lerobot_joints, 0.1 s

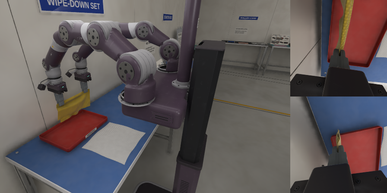R joints -13 57 22 50 0 50 105, 578 -70 172, 0 0 -100, -100 4 0, 2. L joints -8 57 21 54 0 47 -84, 580 117 170, 1 0 -100, -100 5 -1, 3. Torso joints 891. Base. Camera -169 646 608, 36 -82 -44, -91 -41 2
{"right_j1.pos": -12.7, "right_j2.pos": 57.4, "right_j3.pos": 22.3, "right_j4.pos": 49.9, "right_j5.pos": 0.3, "right_j6.pos": 50.1, "right_j7.pos": 104.8, "right_grip.pos": 2, "left_j1.pos": -8.2, "left_j2.pos": 56.6, "left_j3.pos": 21.1, "left_j4.pos": 54.4, "left_j5.pos": 0.0, "left_j6.pos": 47.2, "left_j7.pos": -84.5, "left_grip.pos": 3, "t1.pos": 890.5, "forward.pos": 0.0, "left.pos": 0.0, "turn_left.pos": 0.0}

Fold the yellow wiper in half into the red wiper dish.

{"right_j1.pos": -12.5, "right_j2.pos": 57.0, "right_j3.pos": 22.5, "right_j4.pos": 50.2, "right_j5.pos": 0.4, "right_j6.pos": 49.8, "right_j7.pos": 104.5, "right_grip.pos": 0, "left_j1.pos": -8.4, "left_j2.pos": 56.5, "left_j3.pos": 21.2, "left_j4.pos": 54.5, "left_j5.pos": -0.2, "left_j6.pos": 47.1, "left_j7.pos": -84.1, "left_grip.pos": 6, "t1.pos": 890.5, "forward.pos": 7.0, "left.pos": 42.9, "turn_left.pos": -0.1}
